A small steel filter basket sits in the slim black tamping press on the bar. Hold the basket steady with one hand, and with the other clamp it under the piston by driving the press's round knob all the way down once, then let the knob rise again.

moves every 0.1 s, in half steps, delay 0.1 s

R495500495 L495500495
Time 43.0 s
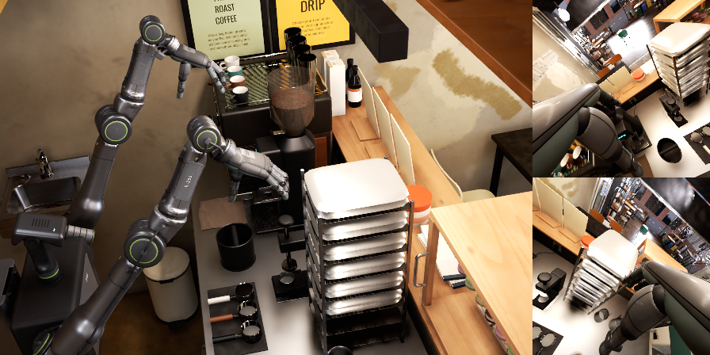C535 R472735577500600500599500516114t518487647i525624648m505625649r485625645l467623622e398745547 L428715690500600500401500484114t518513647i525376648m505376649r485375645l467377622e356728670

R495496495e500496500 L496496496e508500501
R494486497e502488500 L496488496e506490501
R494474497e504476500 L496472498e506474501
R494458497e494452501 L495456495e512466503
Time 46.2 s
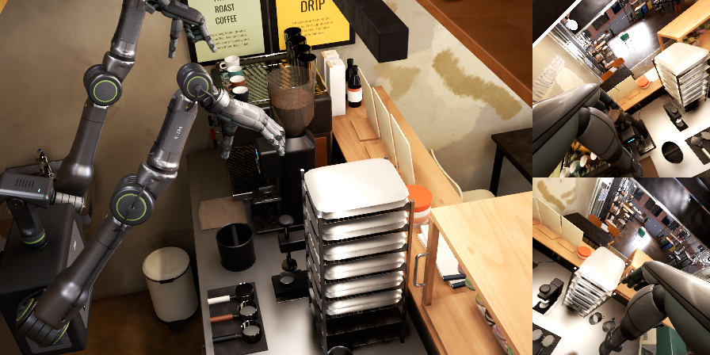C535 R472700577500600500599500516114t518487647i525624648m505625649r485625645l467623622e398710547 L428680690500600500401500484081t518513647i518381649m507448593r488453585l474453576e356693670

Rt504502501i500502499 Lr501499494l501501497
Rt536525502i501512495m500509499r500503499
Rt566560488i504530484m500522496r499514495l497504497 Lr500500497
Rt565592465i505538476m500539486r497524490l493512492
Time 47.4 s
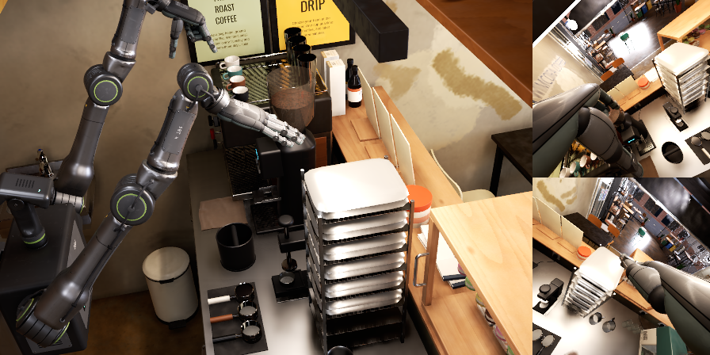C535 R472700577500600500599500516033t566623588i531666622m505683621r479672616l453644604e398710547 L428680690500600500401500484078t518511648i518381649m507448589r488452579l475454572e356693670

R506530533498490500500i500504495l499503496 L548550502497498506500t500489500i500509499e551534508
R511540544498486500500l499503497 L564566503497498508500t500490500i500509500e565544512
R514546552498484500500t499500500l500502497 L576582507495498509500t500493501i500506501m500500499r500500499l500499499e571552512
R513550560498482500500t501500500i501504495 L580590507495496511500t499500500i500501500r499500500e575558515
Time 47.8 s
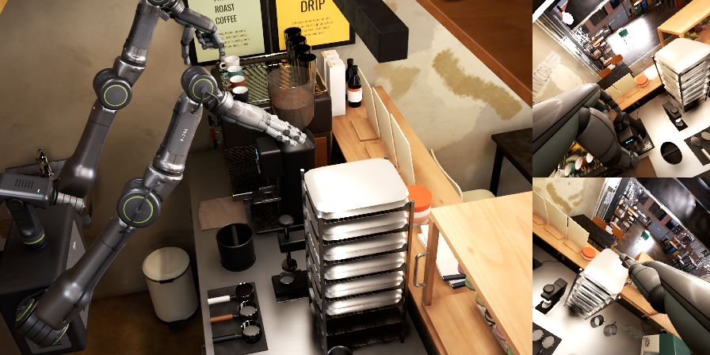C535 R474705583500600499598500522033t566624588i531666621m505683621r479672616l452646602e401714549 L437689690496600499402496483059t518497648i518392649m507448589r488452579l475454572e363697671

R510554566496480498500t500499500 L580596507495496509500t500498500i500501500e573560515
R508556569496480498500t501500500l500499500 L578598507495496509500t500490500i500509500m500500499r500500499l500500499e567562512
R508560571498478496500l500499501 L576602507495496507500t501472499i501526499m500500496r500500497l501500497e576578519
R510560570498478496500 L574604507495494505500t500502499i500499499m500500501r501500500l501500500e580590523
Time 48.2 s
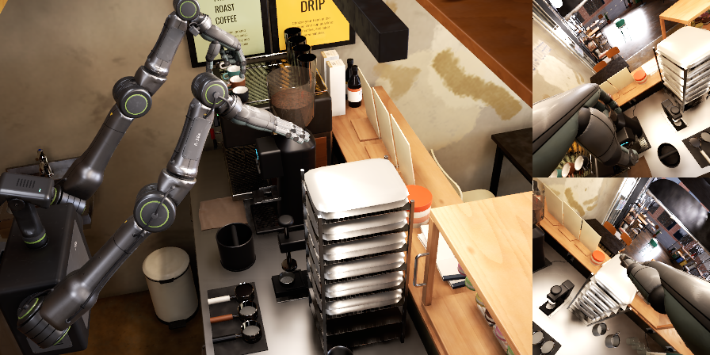C535 R477715595501600496594500533033t567623588i532667621m505683621r479672616l453646601e407723554 L452705692489599495402488481049t518490649i518399650m507448587r488452578l474453570e374707674

R510564570498476496500t499500500 L572610506495494505500t500504499i500495499r500500501e583604528
R510564570498478496500t499500500 L568612506495494505500t500514500i499486500l500500502e572604524
R508564569500478496500 L562614505496494504500t500506500i500494500e567606526
R506564567500478496500 L558614505496494504500e558606523
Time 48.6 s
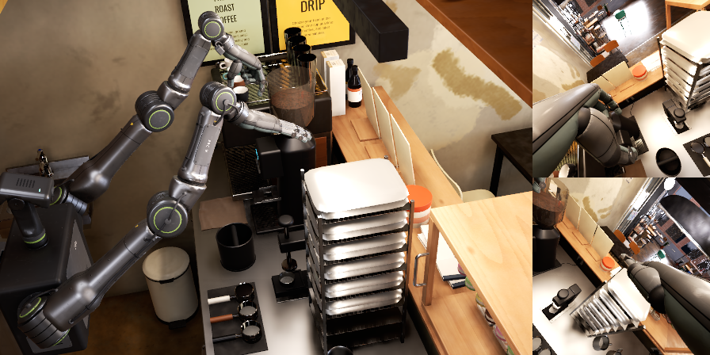C535 R480726608505600495589498546033t566624588i532667621m505683621r479672616l453646601e412733560 L465724694486599492404485478051t518491648i518397649m507448589r488452578l475453571e388723679

R505564565503478494500 L552616502498494502500i500498500e554608524
R505566563503478494500 L548618500498494502500
R505570561503478494500 L544622499496494502500
R507572561503478494500 L542622499496494500500
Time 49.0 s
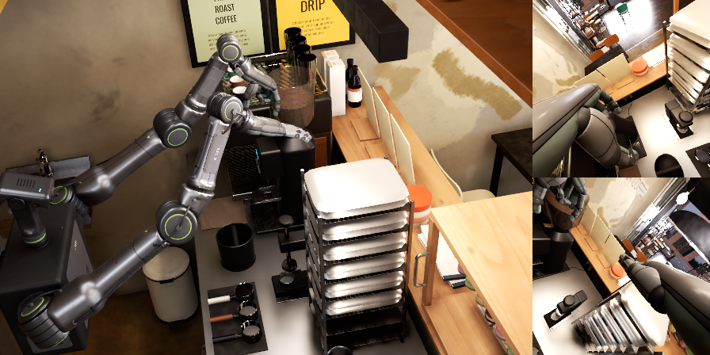C535 R482737621509600497582495558033t566623588i532667621m505683621r479672616l453646601e415744564 L475744695485598490405483475055t518494648i518394649m507448589r488452578l475453571e398743684

R505572559505478493500 L536624498496492500500
R503574559505478493500 L531624496496492498500
R504576555507478493500 L525626495496492498500
R504576553507478495500 L521626492496494498500
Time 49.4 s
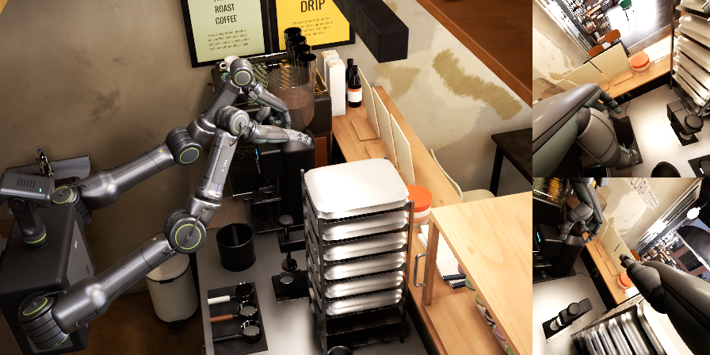C535 R484752633514599501572490569033t566623588i532667621m505683621r479672616l453646601e419760569 L483769695487598487406483471055t518494648i518394649m507448589r488452578l475453571e405770690

R505578547509478495500 L517626490496492498500
R503580547509480495500 L514626485496492496500
R503584543511480493500 L508628483497492494500
R503586541511480495500 L504628480495492493500
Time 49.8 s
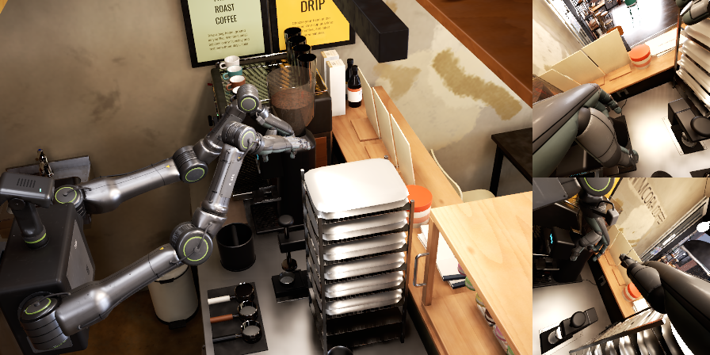C535 R485764641516598506563485576033t566623588i532667620m505683621r479672616l453646601e421771571 L486789694489598485407485467055t518494648i518394649m507448589r488452578l475453571e405786692

R504586537513482495500 L501628478495490493500
R504588533513482495500 L497626475493490491500
R503590529513484495500 L491626471493490489500
R503590527515484496500 L490626469491488489500
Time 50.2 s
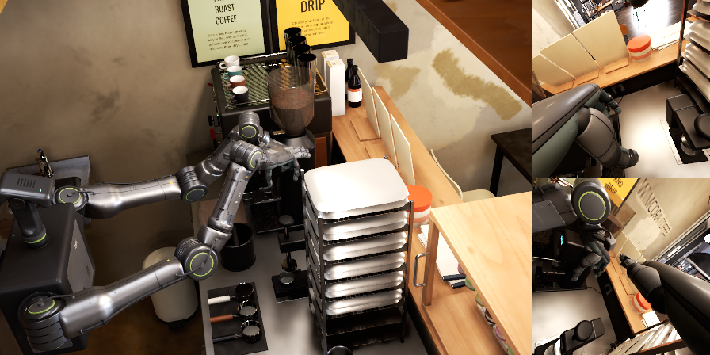C535 R487779649518597515554478581033t566623588i532667620m505683621r479672616l453646601e422786572 L487812691495598482408488462055t518494648i518394649m507448589r488452578l475453571e402809694

R503592525515484496500 L486626464489488487500
R504592521515486496500 L482624464488486484500
R504594517517486496500 L481622457488484482500
R502592516517488496500 L477620453486482482500
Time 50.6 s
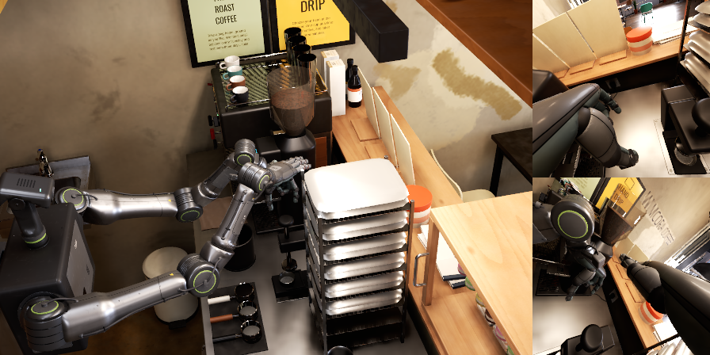C535 R488798655519595526544468584033t566623588i532667620m505683621r479672616l453646601e420806571 L485837684507597475411494454055t518494648i518394649m507448589r488452578l475453571e393838693

R503590510517490496500 L476618449484482482500
R501586508517490496500 L474616445482480480500
R499578506515492496500 L472612442482480480500
R500572504515494496500 L470604442482480480500
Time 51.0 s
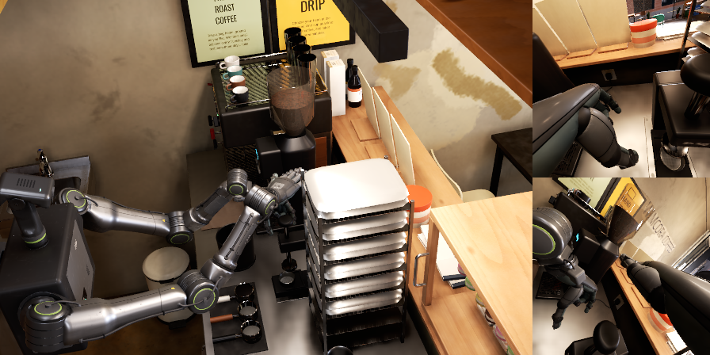C535 R489811657519592535539460583033t566623588i532667620m505683621r479672616l453646601e418818570 L483855676519593468416499446055t518494648i518394649m507448589r488452578l475453571e384855688

R500566504512496497500 L472592444482480482500
R500562502512496497500 L472582448484482484500
R500554502510496497500 L473570453485484488500
R500548500510498497500 L475560457487486490500
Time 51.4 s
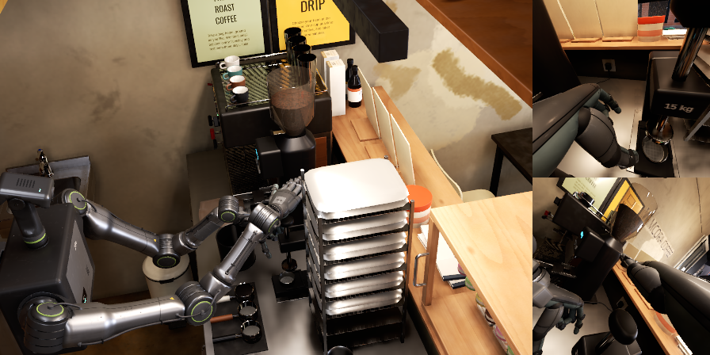C535 R489823659520588543535453581033t566623588i532667620m505683621r479672616l453646601e415829569 L479871666533586462423502436055t518494648i518394649m507448589r488452578l475453571e371873677

R500540500508498497500 L478548461491488493500
R498534500506500499500 L482540468493490495500
R498522498504500498500 L487524476494494497500
L491512487
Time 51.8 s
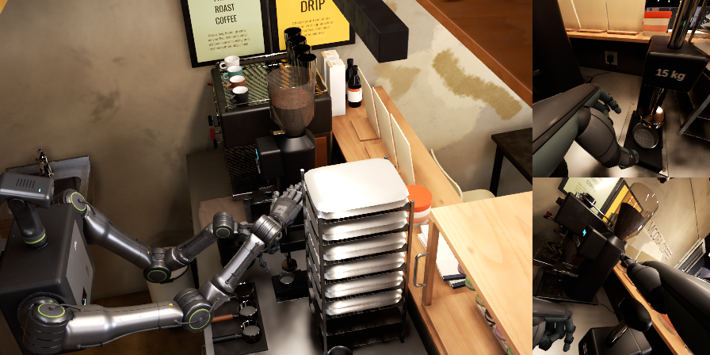C535 R489831660520586547534449579033t566623588i532667620m505683621r479672616l453646601e412836568 L475880660540582459428500431055t518494648i518394649m507448589r488452578l475453571e361883666

hold
R496498498
hold
hold
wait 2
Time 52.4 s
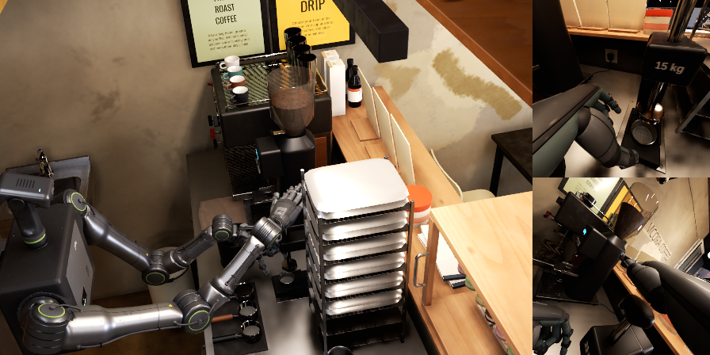C535 R489831660521586547534448579033t566623588i532667620m505683621r479672616l453646601e412836568 L475880659540582459428500430055t518494648i518394649m507448589r488452578l475453571e361883666

R495496495 L496496498
R495496493 L496494496
hold
R496496496
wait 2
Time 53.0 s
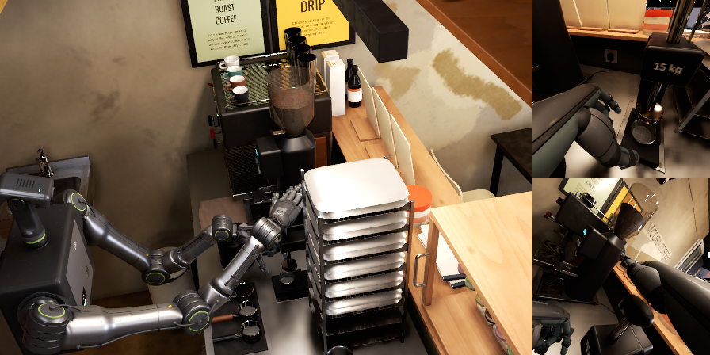C535 R489831659521586547534448579033t566623588i532667620m505683621r479672616l453646601e412837567 L475880659540582459428500430055t518494648i518394649m507448589r488452578l475453571e361883666

R496500498 L507508489
R498502498 L514518480
R498506498 L524526471
R498506498 L526530467
R496508498 L528528467
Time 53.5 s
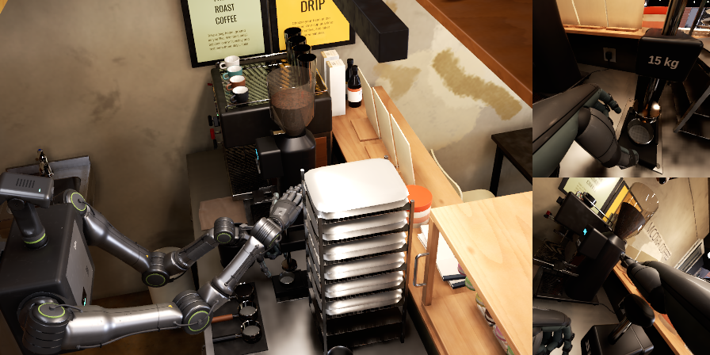C535 R489832659521586547534448579033t566623588i532667620m505683621r479672616l453646601e411837568 L477883657540582459428500431055t518494648i518394649m507448589r488452578l475453571e362883663

R496508500 L526526471t500498500i500501500
R496506500 L521520474t500496500i500504500
R496506498 L514516482t500494500i500506500
R498506498 L508508487t500492500i500508500
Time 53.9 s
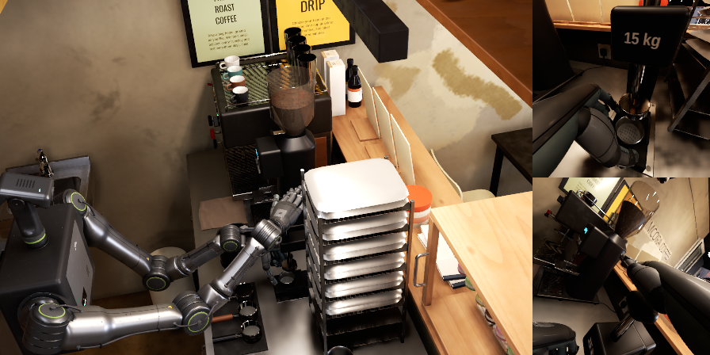C535 R489833660521586547534448579033t566623588i532667620m505683621r479672616l453646601e411838568 L482888652539582459428500431053t518492648i518395649m507448589r488452578l475453571e364882658

R498506498 Lt500490500i500509500
R496504498 Lt500490500i500510500
R496504498 Lt500496500i500506500
R496504498 Lt500497500i500504500m500500499r500500499l500500499
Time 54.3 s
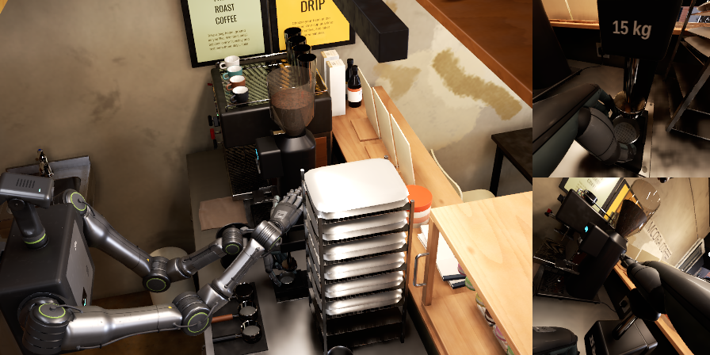C535 R489835660521586547534448579033t566623588i532667620m505683621r479672616l453646601e411838568 L484889650540582459428500431037t518481648i518406649m507448589r488452578l475453571e364882656

R498504498500498502500 Lt500494499i500507499m500500496r500499497l500500497
R496506498 Lt501490499i501510499r500500496l501500497
R498504496 Lm500500496l501499497
R496504498 L500498502t501489498i501511498m501500496r500500497l501499497
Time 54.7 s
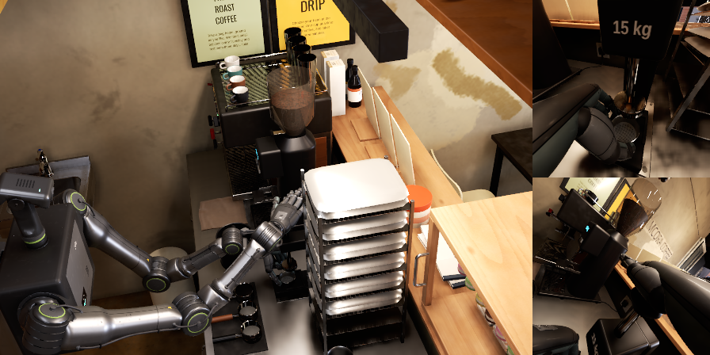C535 R489836660520586547534449579033t566623588i532667620m505683621r479672616l453646601e411838567 L483889650540582459428500430034t518480648i518409649m507448585r488452576l474453568e364882656

R496502498 L501496506t500488498i501511498r500500497l501499497
L505496509m500500496r500499497l500499497
L505496509m500500496r500499497l500500497
hold
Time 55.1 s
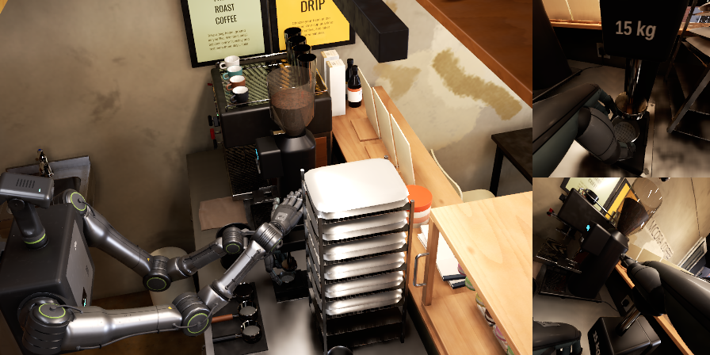C535 R489837660520586547534449579033t566623588i532667620m505683621r479672616l453646601e410839567 L484889652540582459428500430033t518479648i518410649m508448580r488452571l475452564e365882658

Lm500500497r500499497l500499497
Lm500499497r500499497l500499498
hold
Lm500499498r499499498l500499499
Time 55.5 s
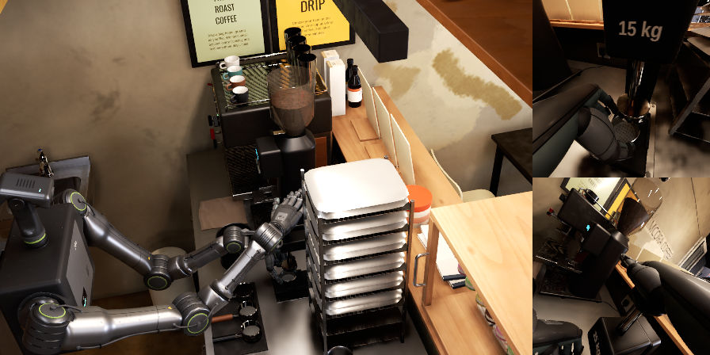C535 R489837660520586547534449579033t566623588i532667620m505683621r479672616l453646601e410839567 L485889652540582459428500430033t518479648i518410649m508448577r488451568l474451561e365882658

hold
R498504498
R498512496
R496524496
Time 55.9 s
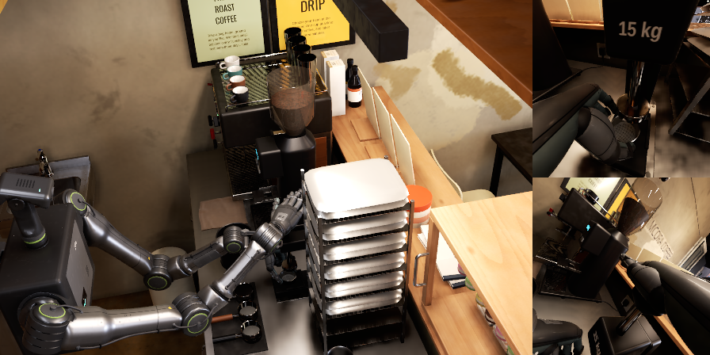C535 R489838660520586547534449579033t566623588i532667620m505683621r479672616l453646601e410839567 L485889652540582459428500430034t518479648i518410649m508447575r488450567l474450560e365882658

R496532496
R496542498t499501500
R498552498
R500558498
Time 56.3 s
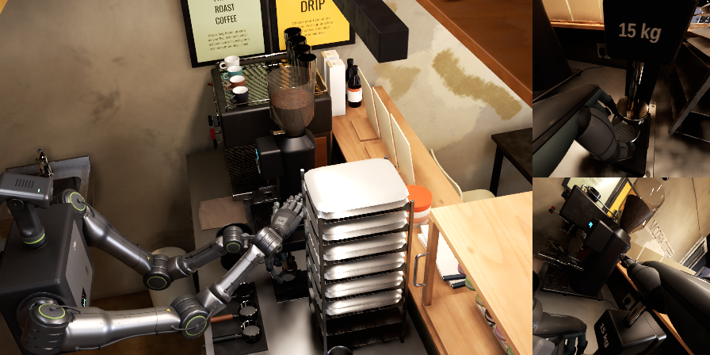C535 R488843660520586547533449579033t567624588i532667620m505683621r479672616l453646601e408842567 L484889652540582459428500430034t518479648i518410649m508447575r488450567l474450560e365881658

R502560498t499500500
R504560496t500500501 L502500500
R504558496t499500500
R504556498
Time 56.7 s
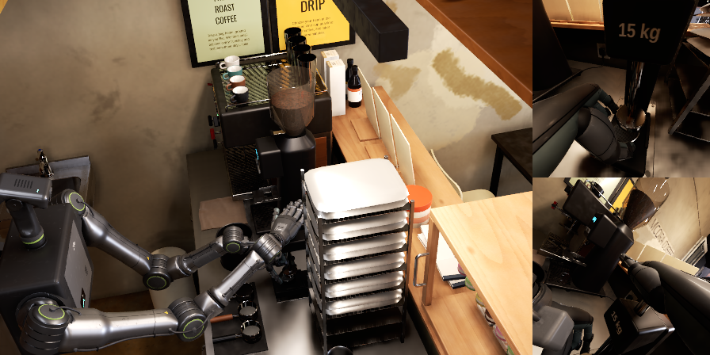C535 R488850660521586547533449579034t569623589i532667620m505683621r479672616l453646601e407845567 L484889652540582459428500430034t518479648i518410649m508447575r488450567l474450560e365881658

R504554496502500502500
R504552496t497501500
R504550498t498501500
R504544498
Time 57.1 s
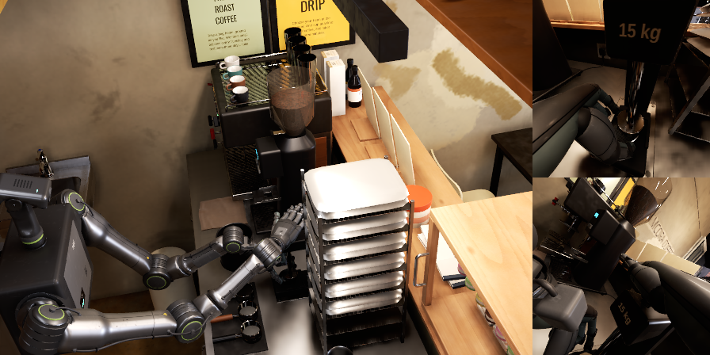C535 R489853660522586547534448579033t566623588i532667620m505683621r479672616l453646601e406846567 L484889652540582459428500430034t518479648i518410649m508447575r488450567l474450560e365881658

Rt497501500
Rt498501500
Rt498501500
hold
hold
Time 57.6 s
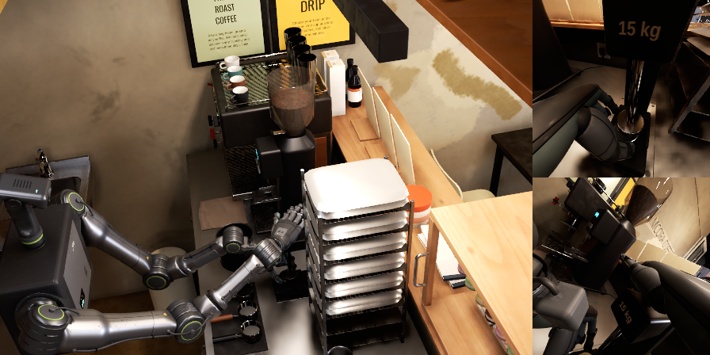C535 R489854660522586547533449579033t567624589i532667620m505683621r479672616l453646601e406846567 L484889652540582459428500430034t518479648i518409649m508447575r488450567l474450560e365881658

R502524498
R502506498
R504480498
R504458498
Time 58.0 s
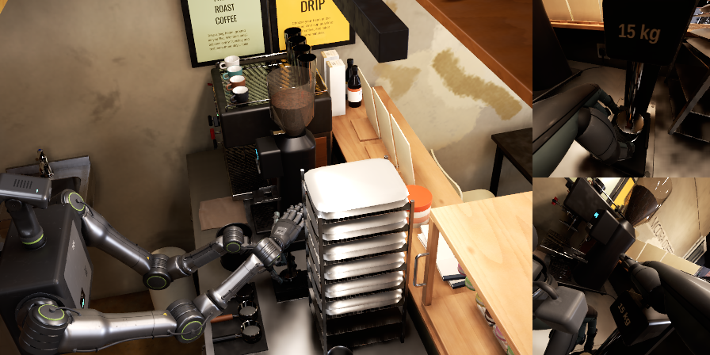C535 R488852660522586547534449579033t567623588i532667620m505683621r479672616l453646601e406846567 L484889652540582459428500430034t518479648i518409649m508447575r488450567l474450560e365881658

R504440496
R502430496 Lt501492499i501509499r500499500
R500420496 Lt500497500i500503500
R497414494500498504500t497501500 Lt500501500i500499500r500501500
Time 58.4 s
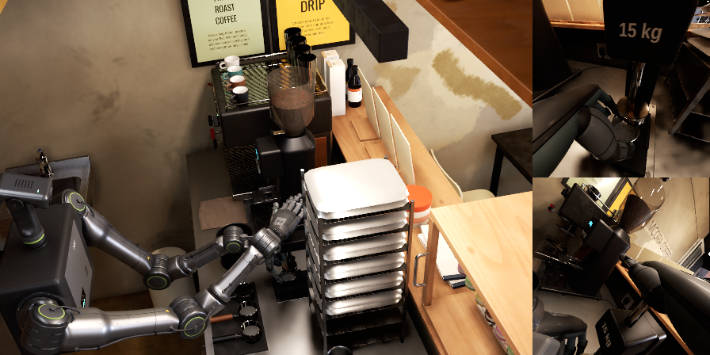C535 R489841660522585547534448579033t567624588i532667620m505683621r479672616l453646601e408842568 L485889652540582459428500430034t518480648i518409649m508447575r488450567l474450560e365881658

R493404491495498505500 Lr500501500
R485398488491500505500t501500500 Lt500501500i500499500
R485398488487502505500 Li500499500
R489402489483504504500 L494496499t500503500i500497500
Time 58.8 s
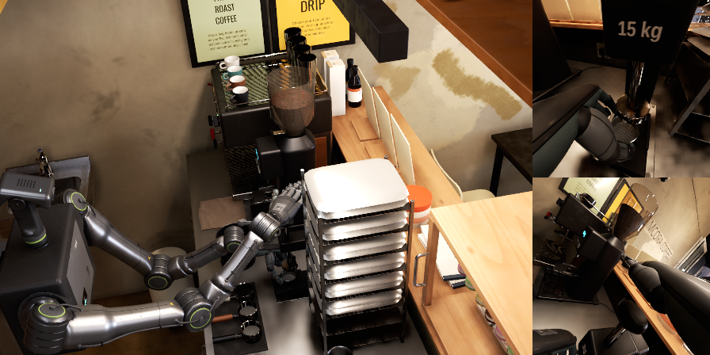C535 R488825658520588544535452580033t566624588i532667620m505683621r479672616l453646601e413834568 L485889652540582459428500430037t518481648i518407649m508447575r488450567l474450560e365881658

R493408489483506504500t498501500 L491492505t500507500i500494500m500501504r500501502l501502502
R493412489483506504500t496501500 L482484512t500509500i500491500m500501507r500501504l500501504
R493422487486508502500 L467472520t500510500i500490500m500500507r500501509l501502507
R493430487488508503500t502499500 L457458525m500500507l500501505
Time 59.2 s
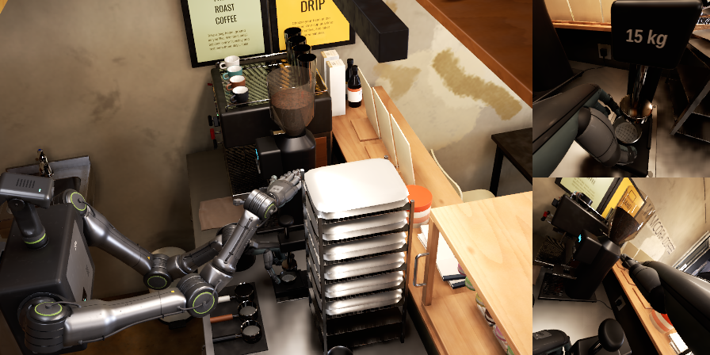C535 R487808656518592534539462584032t563625588i532667620m505683621r479672616l453646601e418818570 L482887654540582459428500430050t517490648i518398649m508448581r488452572l474452565e364882660

R493442487492506503500t503499500 L454442531502504500500m500500506
R493452489494504501500 L461426538506508503500m500501505r500500503l500500502
R495470491 L484416549511512507500
R496484496498502500500 L508412551515516512500m500500502r500500502l501500502
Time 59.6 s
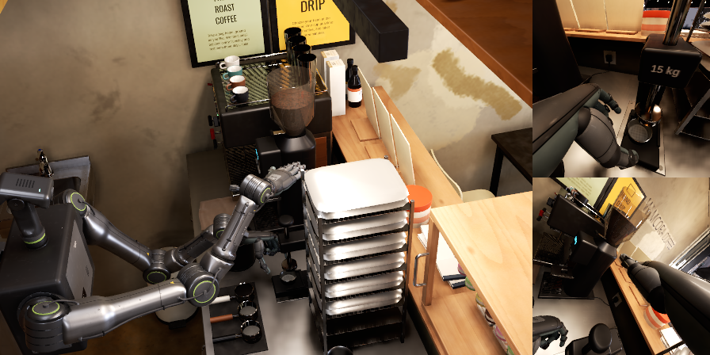C535 R486800655518594529542466584033t566624588i532667620m505683621r479672616l453646601e420811571 L476878660539583460427501432055t517494648i518395649m508448587r488452577l474452568e362882666

L522414551515518514500
L523420545515518514500
L517428540513516512500l500501501
R496498496 L512434532511514511500
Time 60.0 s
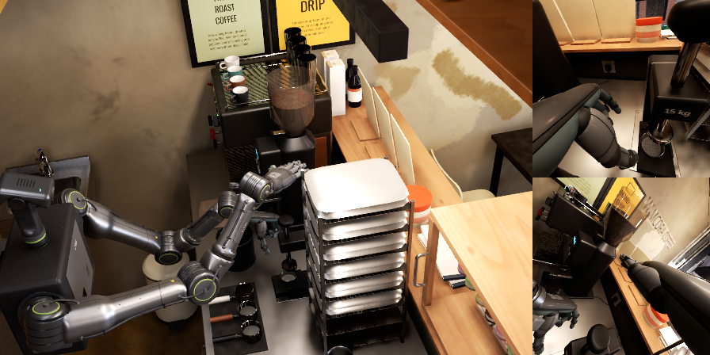C535 R487799655519594528543466584033t566624588i532667620m505683621r479672616l453646601e420809571 L479864669528589464420501440055t517494648i518395649m508448589r488452578l474452570e373871679

L509444525509510509500
L508454519507508507500l501500501
L505472513505504505500
hold
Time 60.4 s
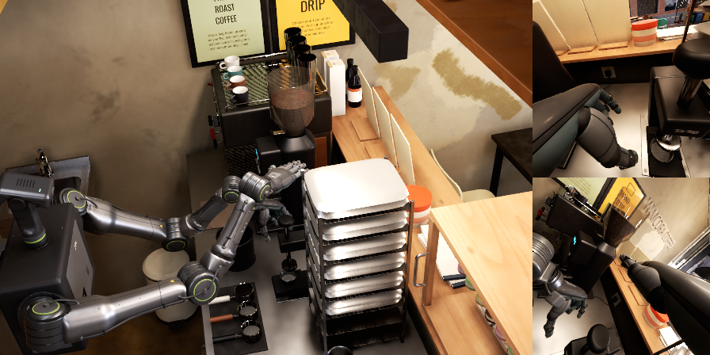C535 R486799655519594528543466584033t566624588i532667620m505683621r479672616l453646601e420810571 L481855674521592467416499445055t517494648i518395649m508448589r488452578l475453571e380861686

hold
hold
hold
hold
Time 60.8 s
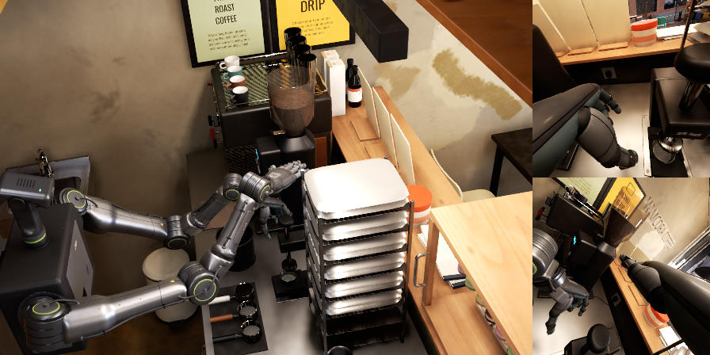C535 R486799655519594528543466584033t566624588i532667620m505683621r479672616l453646601e420810571 L481855675520592468416499445055t517494648i518395649m508448589r488452578l475453571e381859687

hold
hold
hold
hold
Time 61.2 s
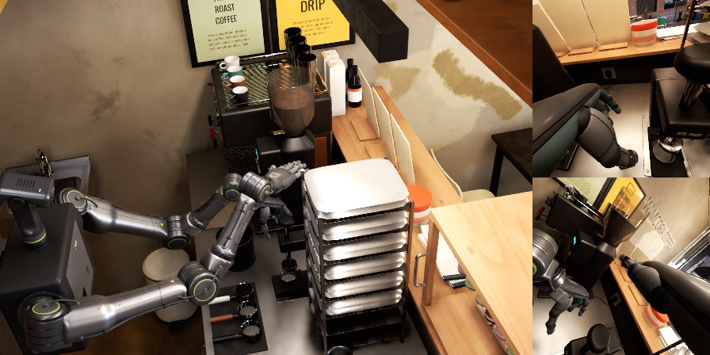C535 R487799655519594528543466584033t566624588i532667620m505683621r479672616l453646601e420810571 L481855675520592468416499445055t517494648i518395649m508448589r488452578l475453571e381859687

hold
hold
hold
hold
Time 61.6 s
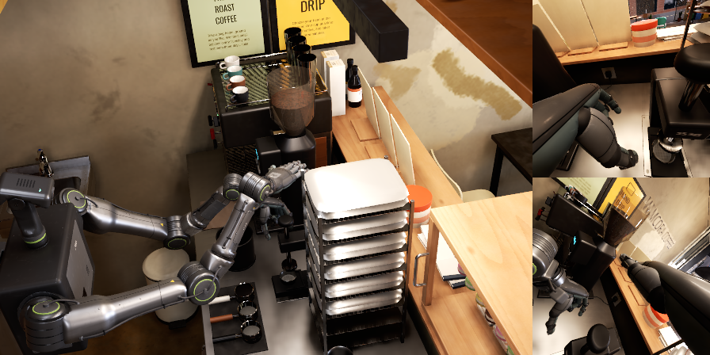C535 R487799655519594528543466584033t566624588i532667620m505683621r479672616l453646601e420810571 L481855675520592468416499445055t517494648i518395649m508448589r488452578l475453571e381859687

done
